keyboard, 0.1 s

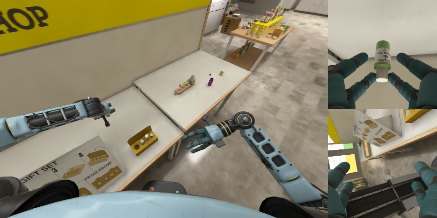R 109 455 160, -87 41 -28, 39 91 12, 99, tips 19 -58 131, 19 58 131, -19 58 131, -19 -58 131. L -353 527 384, -30 81 50, -85 1 -53, 43, tips 18 29 131, 19 -30 131, -19 -17 130, -19 16 131. Base. Camera 1542, 0 79 61, 100 0 0

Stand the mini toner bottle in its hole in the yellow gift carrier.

L> d21 r9 s5 e1 x1
